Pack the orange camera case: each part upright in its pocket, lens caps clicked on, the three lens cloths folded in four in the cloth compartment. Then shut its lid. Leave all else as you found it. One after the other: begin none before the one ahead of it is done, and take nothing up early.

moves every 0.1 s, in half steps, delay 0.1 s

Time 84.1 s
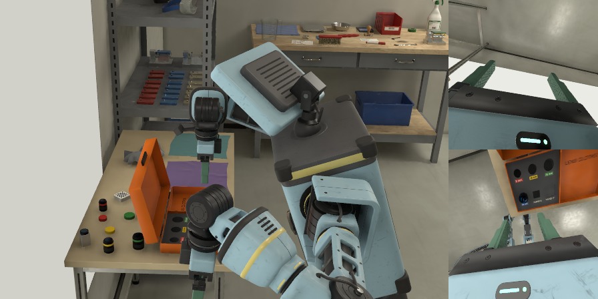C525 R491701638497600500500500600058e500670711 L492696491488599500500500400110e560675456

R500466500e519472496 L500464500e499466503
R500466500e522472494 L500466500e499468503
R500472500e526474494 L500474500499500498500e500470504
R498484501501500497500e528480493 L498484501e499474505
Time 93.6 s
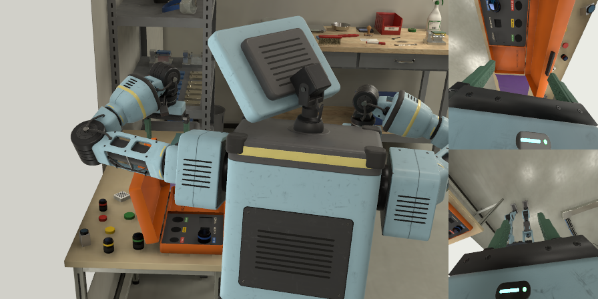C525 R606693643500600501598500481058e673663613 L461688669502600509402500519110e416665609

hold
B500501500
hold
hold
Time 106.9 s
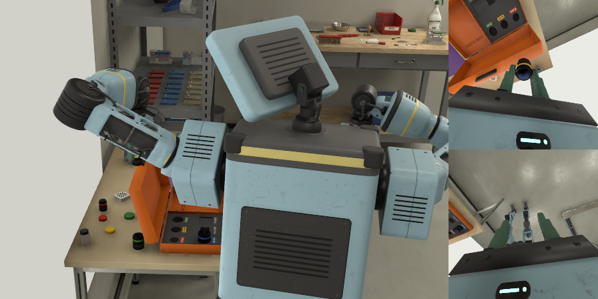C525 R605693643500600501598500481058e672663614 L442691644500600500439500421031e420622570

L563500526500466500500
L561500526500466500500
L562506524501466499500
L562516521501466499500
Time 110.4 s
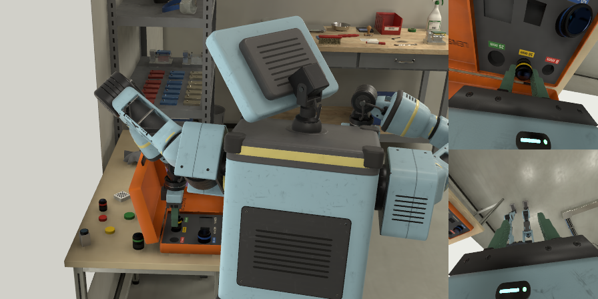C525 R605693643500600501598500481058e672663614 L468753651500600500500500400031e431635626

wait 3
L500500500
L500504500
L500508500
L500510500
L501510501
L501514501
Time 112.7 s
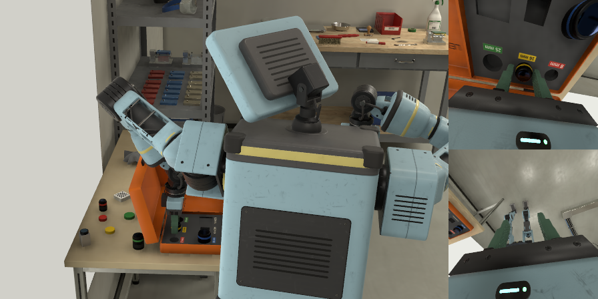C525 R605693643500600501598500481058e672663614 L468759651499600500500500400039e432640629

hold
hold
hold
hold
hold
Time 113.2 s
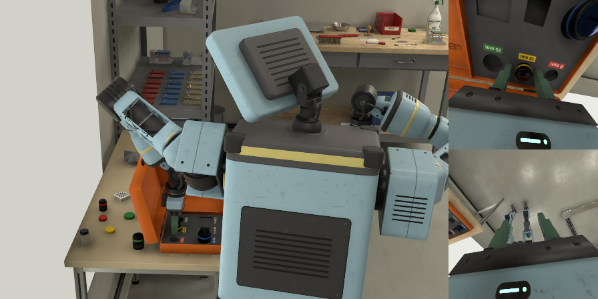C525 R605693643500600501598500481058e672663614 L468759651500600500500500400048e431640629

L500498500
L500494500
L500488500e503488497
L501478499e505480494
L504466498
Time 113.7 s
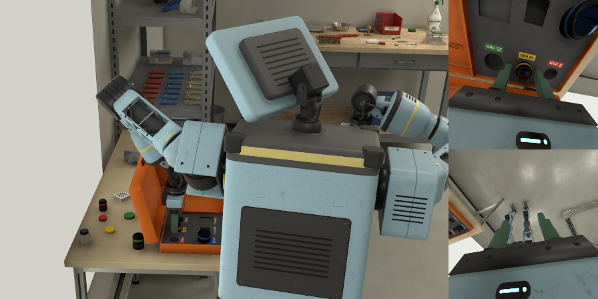C525 R605693643500600501598500481058e672663614 L468757651500600500500500400048e432639629

L508454500
L513446498
L516440501
L518438501
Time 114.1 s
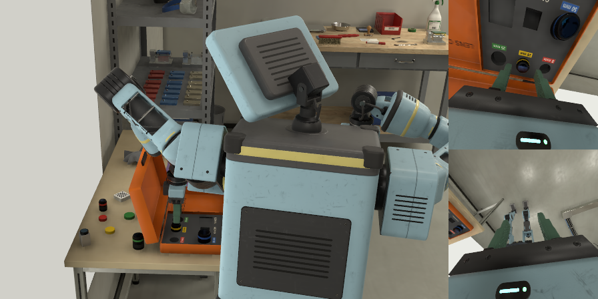C525 R605693643500600501598500481058e672663614 L470747651500600500500500400048e432632625

L517442499
L516450501
L510464501e505478486
L506478500e505484491
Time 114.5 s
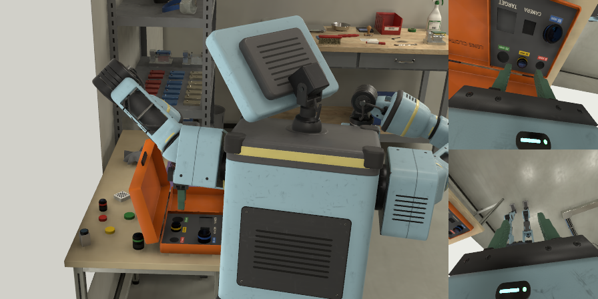C525 R605693643500600501598500481058e672663614 L474735651500600500500500400048e432624619

L503490500e501494496
Le501496499
hold
hold
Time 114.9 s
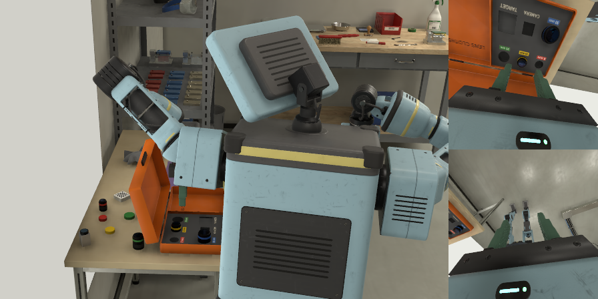C525 R605693643500600501598500481058e672663614 L474733651500600500500500400048e433622618

L501488499500498500500
L498474496
L495452493500494503500
L494432489499490504500
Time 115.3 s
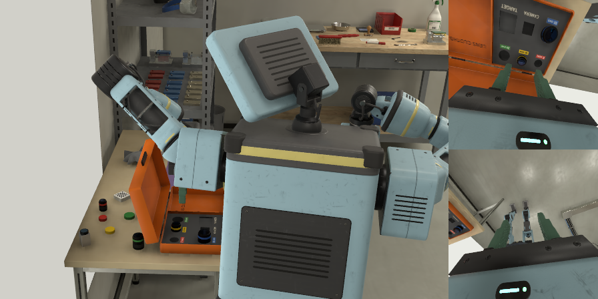C525 R605693643500600501598500481058e672663614 L474729651500600500501500400048e432621616

L494414489499488507500
L492408488499488507500
L489406485499488507500e504458433
L481408485497486506500e491478432
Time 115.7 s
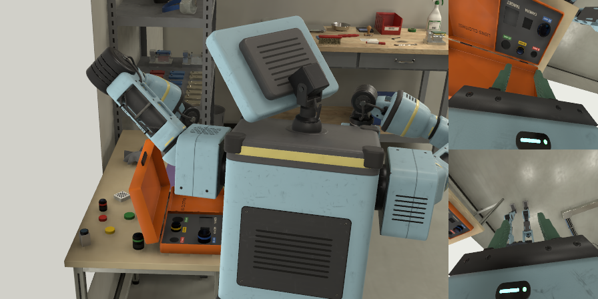C525 R605693643500600501598500481058e672663614 L473711649495600500510500401048e432612604

L460418485496484507500e476500432
L437434483498482509500
L417458484496480510500
L407480486496480510500
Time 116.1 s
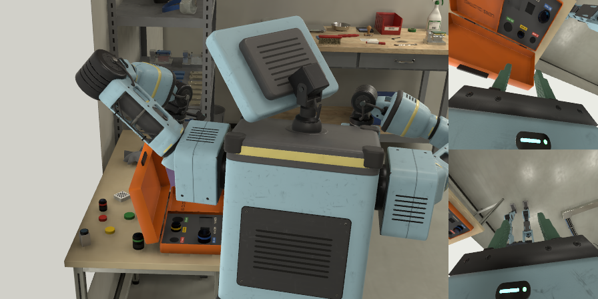C525 R605693643500600501598500481058e672663614 L463694645490599498522500402048e429610589

L402492486496480510500
L399498486496480510500
L398500487495482512500e485516470
L398500487495482512500e485518475
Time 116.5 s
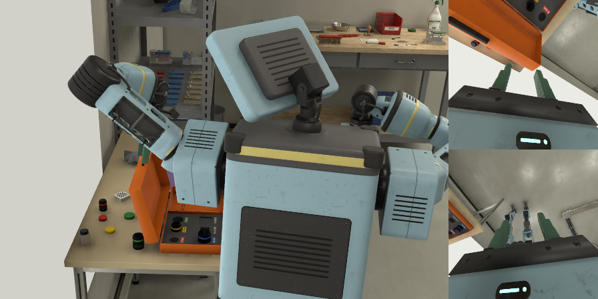C525 R605693643500600501598500481058e672663614 L442693642484598492536499407048e427611578

L400502487496482510500
L400502487496482510500
L400502487496482510500
L405508489496482510500
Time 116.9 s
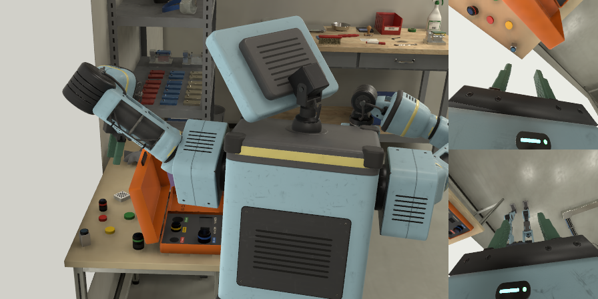C525 R605693643500600501598500481058e672663614 L421693639479597487548499412048e425614573

L413528491496484510500
L430548496496488510500
L452564502496494510500
L472574507496498507500
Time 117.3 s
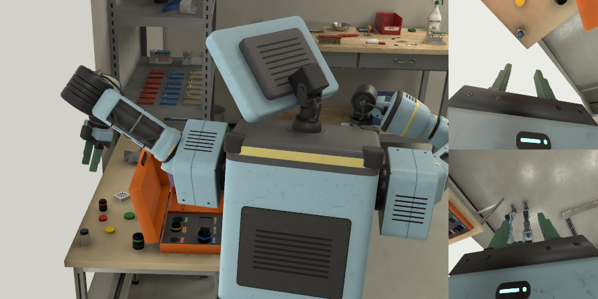C525 R605693643500600501598500481058e672663614 L404700637474595482557500418048e424616575

L485578508497500506500
L489578506497500506500
L490572505497500506500
L493566505
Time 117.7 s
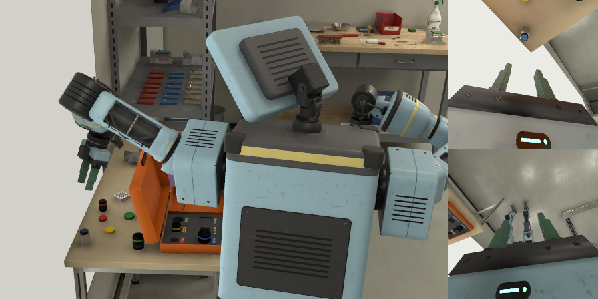C525 R605693643500600501598500481058e672663614 L401715638471593479558500418048e420623583

L494560503500502503500
L497554503500502503500
L499550501499500501500
L499546501
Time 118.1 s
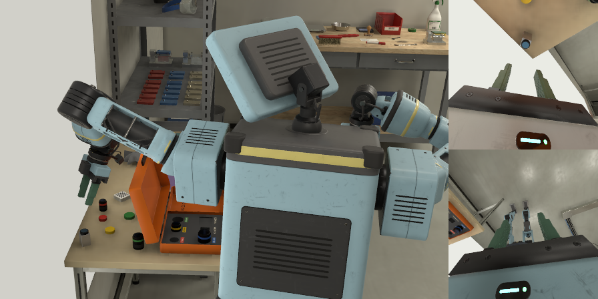C525 R605693643500600501598500481058e672663614 L400729638469593478557500418048e416630589

L499544501
L499544501500500503500
L499544501
L499544501
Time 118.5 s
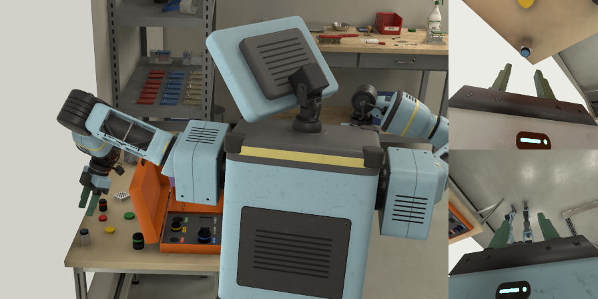C525 R605693643500600501598500481058e672663614 L399738639469592478558500418048e414636592

L499540501
L500536500
L499524501
L499514501
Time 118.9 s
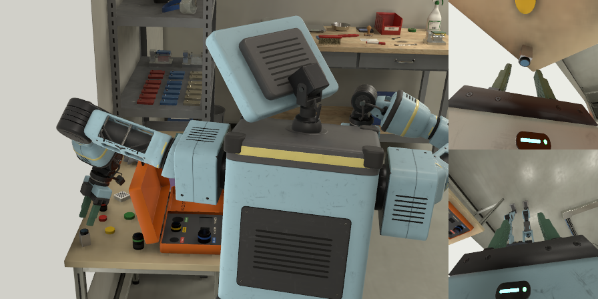C525 R605693643500600501598500481058e672663614 L399747639468592478558500418048e413643594

L500508500
hold
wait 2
L499502499500502500500
L499506499
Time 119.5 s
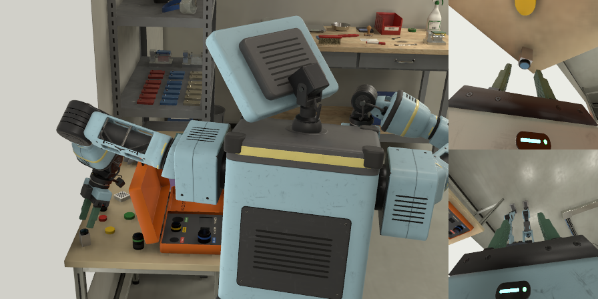C525 R605693643500600501598500481058e672663614 L399749639468592478558500418048e412645595

L497512497500504500500
L497516494500506500500
L495522493501508499500
L495524493501510499500
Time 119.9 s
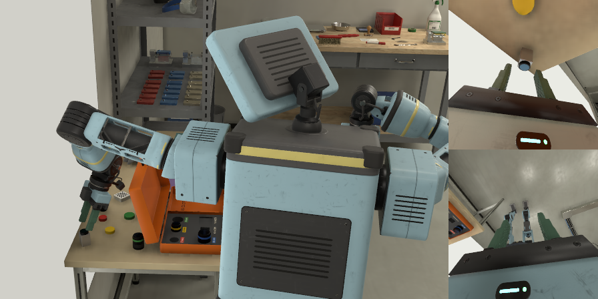C525 R605693643500600501598500481058e672663614 L399751638468592479555500417048e412645595

L495526493499508499500
L496528496
L496526499501502499500
L497520500
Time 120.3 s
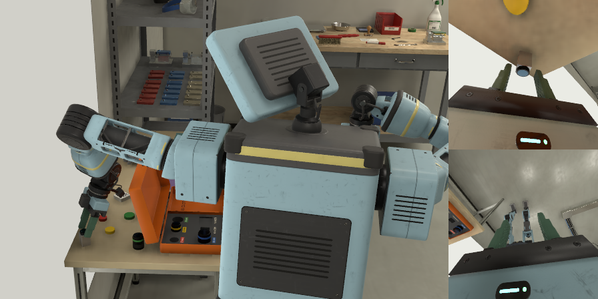C525 R605693643500600501598500481058e672663614 L398757637468593480551499414048e412648595

L497514500
L497510500
hold
hold
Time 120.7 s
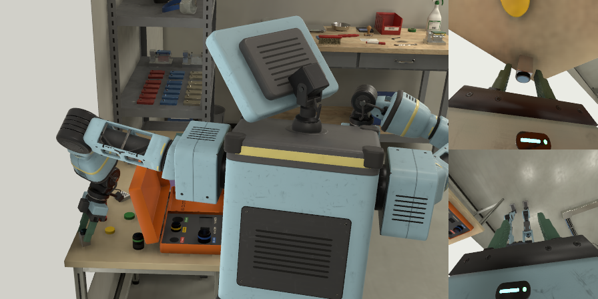C525 R605693643500600501598500481058e672663614 L397760637468593481550500414048e411651596

hold
L500500500499500501495
hold
L500500500500500500495
L501500501501500499495
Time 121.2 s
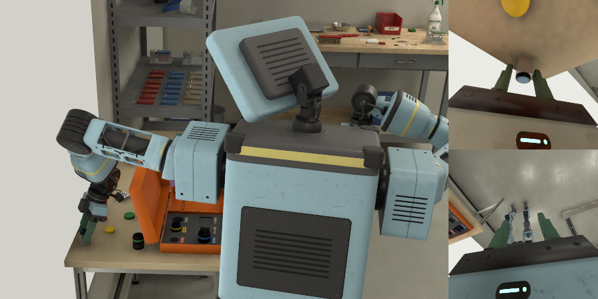C525 R605693643500600501598500481058e672663614 L397760637467593481550500413043e411651596

hold
L500500500500500500495
hold
L500500500500500500495
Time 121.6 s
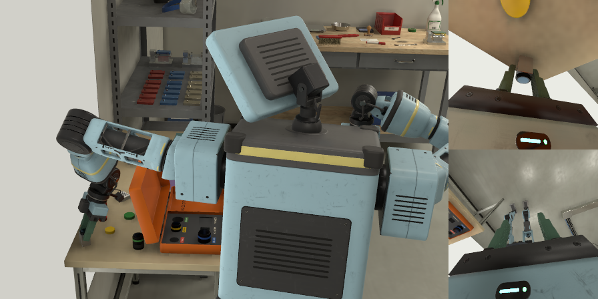C525 R605693643500600501598500481058e672663614 L397760637468593481550500413033e411651596

hold
L500500500500500500495
hold
hold
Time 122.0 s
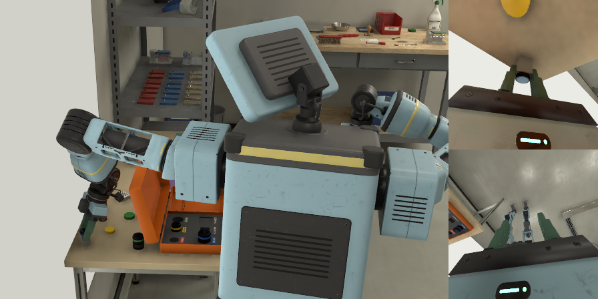C525 R605693643500600501598500481058e672663614 L397760637468593481550500413028e411651596

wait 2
L500494500
L503484500
L504470501
L503456503
L503442503
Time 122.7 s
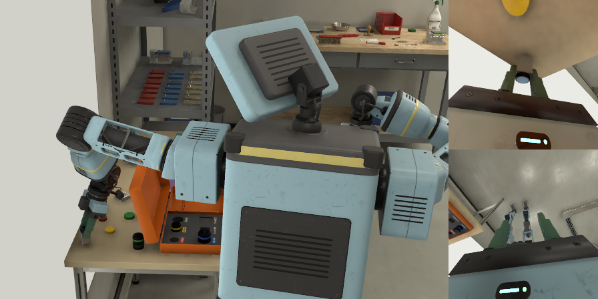C525 R605693643500600501598500481058e672663614 L398757637468593481550500413028e412648595

L504430504
L503422503
L503418503
L503418503
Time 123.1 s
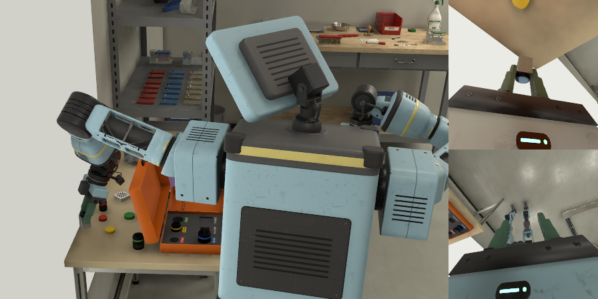C525 R605693643500600501598500481058e672663614 L398743638467593481550500413028e414637593

L503418503
L506416503
L509412502
L513406504
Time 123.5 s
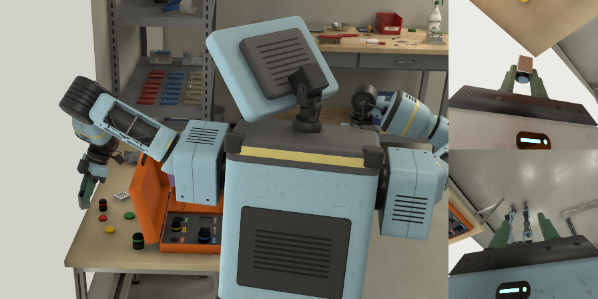C525 R605693643500600501598500481058e672663614 L399725638467593481550500413028e419625588

L517404502
L521406503
L527408506
L544418511500504500500
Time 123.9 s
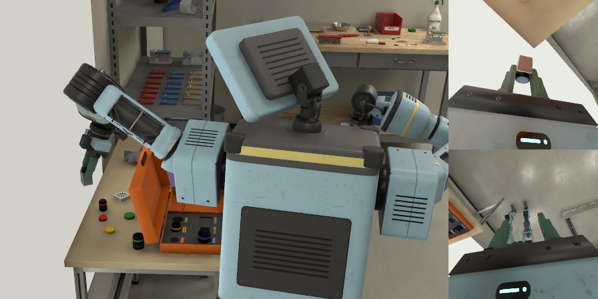C525 R605693643500600501598500481058e672663614 L402704639467593481550500413028e424616582

L562434516500510500500
L579460521499514499500
L589482524499514499500
L595496527500516500500e504498531
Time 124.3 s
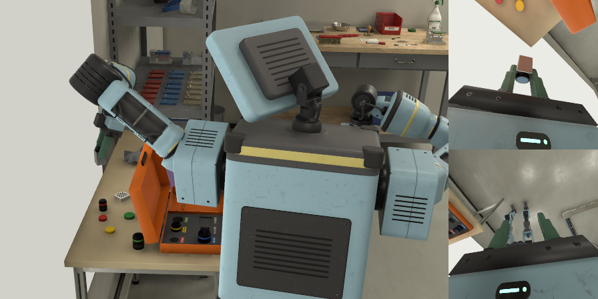C525 R605693643500600501598500481058e672663614 L412691642466593483546501411028e428610580

L596500526500516500500e490516534
L594500524500516500500e492518541
L593500526500518500500e508502551
L597498527500518500500e525488556
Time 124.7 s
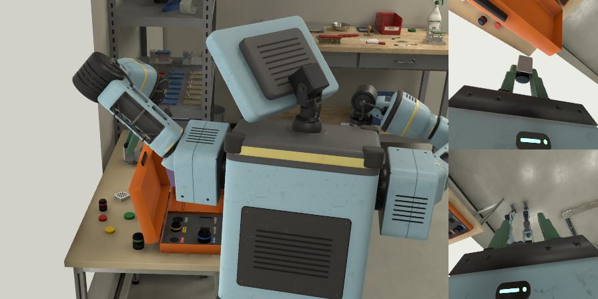C525 R605693643500600501598500481058e672663614 L435689648464592487533500406028e428611588

L597502527501516499500e536482558
L594518524500518497500e528498567
L587532520500518497500e521510568
L574556514499518499500e523516573
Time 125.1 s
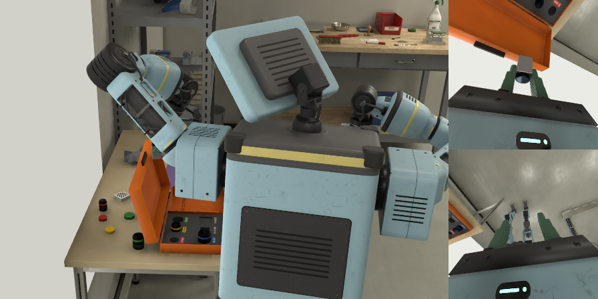C525 R605693643500600500598500481058e672663614 L453690653463592492523500403028e434609601

L561578510500516500500e516532577
L551586506501516499500e516536572
L547588502501514499500e517540570
L547590499501512499500e523544573
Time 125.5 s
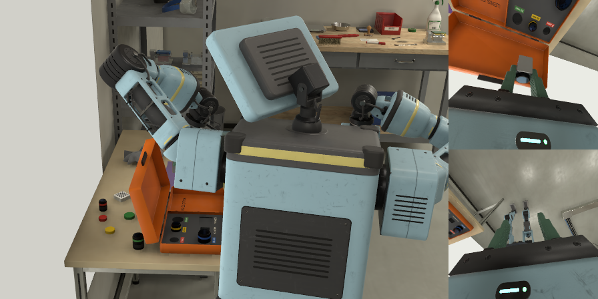C525 R605693643500600501598500481058e672663614 L468702656462592496510500401028e438614617

L551588498501510499500e529550575
Re499502501 L555582493501508499500e526564572
L556580489500506500500e534568572
L556572489e540562563
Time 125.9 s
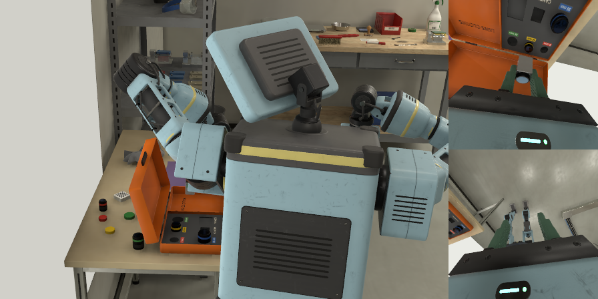C525 R605693643500600501598500481058e672664614 L479721656462592499502500400028e444625634

L552570488e541560556
L536562490500500497500e536550541
L521552495e527534527
L508540500e516524518
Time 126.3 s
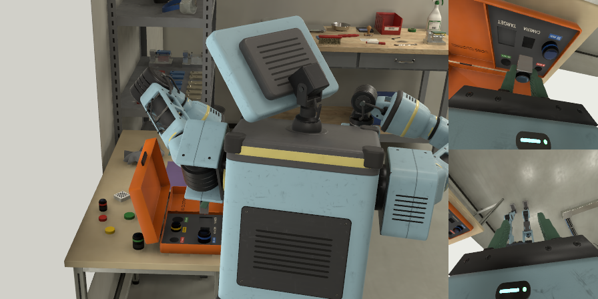C525 R605693643500600501598500481058e672663614 L490737653462592500500500400028e453638646

L501532499
L499520501
L499512501
L500506500
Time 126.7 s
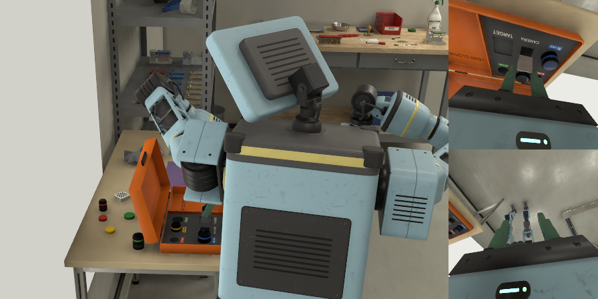C525 R605693643500600501598500481058e672663614 L492745653463593500500500400028e456642649

hold
hold
L500500500
L500504500
L501508499
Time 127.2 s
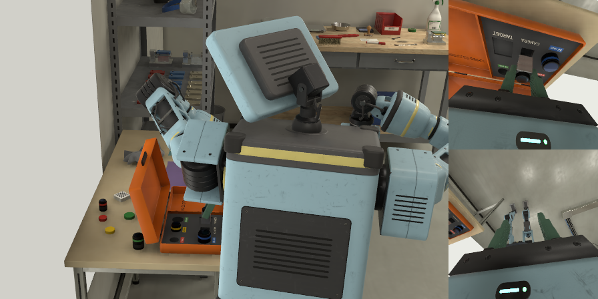C525 R605693643500600501598500481058e672663614 L492746653463593500500500400028e456642649

L500510497
L500514497
L500516497
L500516497
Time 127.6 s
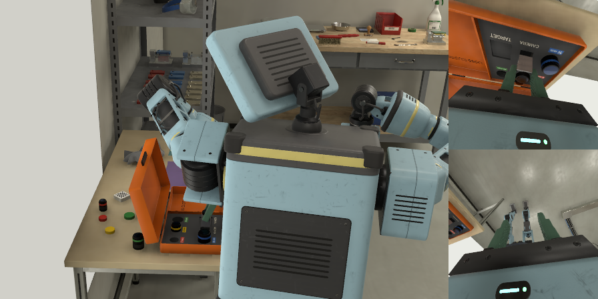C525 R605693643500600501598500481058e672663614 L492748652463593500500500400028e457644650

L500512497
L501508499
L501506501
hold
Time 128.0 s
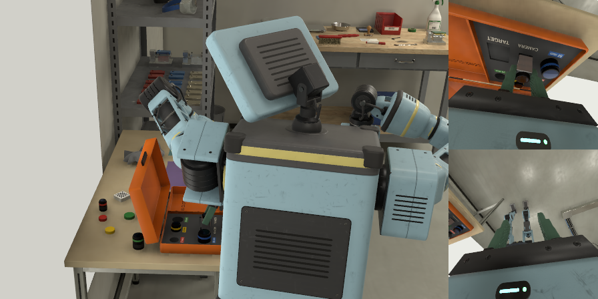C525 R605693643500600501598500481058e672663614 L492751652463593500500500400028e458646651

L500500500
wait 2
L500500500
L500502500
L500504500
L500506500
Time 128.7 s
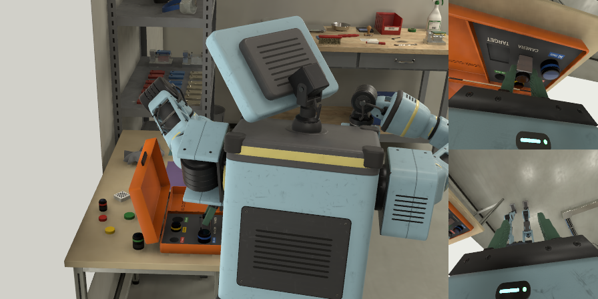C525 R605693643500600501598500481058e672663614 L492752652463593500500500400028e458646651

L500506500
L499506499
L500504500
L500504500
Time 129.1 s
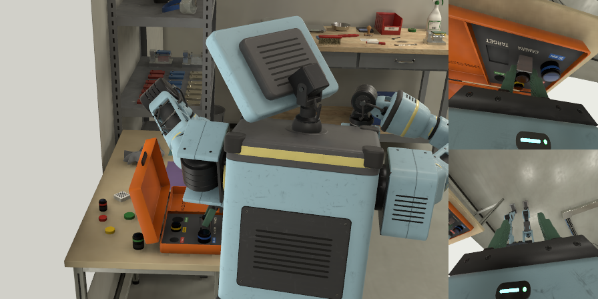C525 R605693643500600501598500481058e672663614 L492753652463593500500500400028e458647651

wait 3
L500502500
L500500500
L499496499
L497496500
